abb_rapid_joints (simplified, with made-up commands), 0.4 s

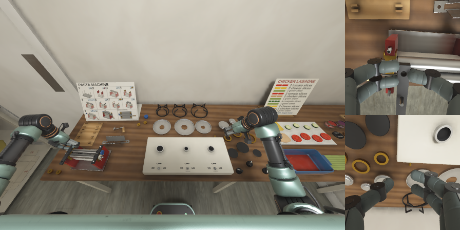R joints 8 29 117 32 -104 -83, 489 -329 193, 30 3 -95, -12 99 0, 24, tips 0 -21 146, 12 20 147, -12 20 147. L joints 5 58 83 57 -90 82, 429 569 133, 1 1 -100, -4 -100 -1, 10, tips 0 15 128, 12 -12 130, -12 -12 130. Torso joints 859. Base. Head 0 49. Camera 131 1 757, 65 0 -76, 0 -100 0
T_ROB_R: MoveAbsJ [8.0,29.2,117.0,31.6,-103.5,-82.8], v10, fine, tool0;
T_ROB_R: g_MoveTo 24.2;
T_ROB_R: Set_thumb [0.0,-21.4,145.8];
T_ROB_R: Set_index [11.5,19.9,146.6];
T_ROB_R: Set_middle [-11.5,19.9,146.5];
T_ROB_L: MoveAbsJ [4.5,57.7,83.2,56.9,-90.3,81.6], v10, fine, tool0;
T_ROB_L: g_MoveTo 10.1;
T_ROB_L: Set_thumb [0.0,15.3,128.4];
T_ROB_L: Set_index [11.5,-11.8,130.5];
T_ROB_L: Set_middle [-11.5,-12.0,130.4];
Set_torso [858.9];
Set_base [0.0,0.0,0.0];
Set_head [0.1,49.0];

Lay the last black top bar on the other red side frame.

T_ROB_R: MoveAbsJ [8.0,29.2,116.9,31.6,-103.5,-82.9], v10, fine, tool0;
T_ROB_R: g_MoveTo 23.9;
T_ROB_R: Set_thumb [0.0,-21.4,145.9];
T_ROB_R: Set_index [11.5,20.0,146.5];
T_ROB_L: MoveAbsJ [14.4,52.0,72.2,50.2,-94.1,73.2], v150, fine, tool0;
T_ROB_L: g_MoveTo 0.0;
T_ROB_L: Set_thumb [0.0,-5.0,114.2];
T_ROB_L: Set_index [11.5,5.6,119.5];
T_ROB_L: Set_middle [-11.5,6.1,118.9];
Set_base [0.2,0.0,0.0];
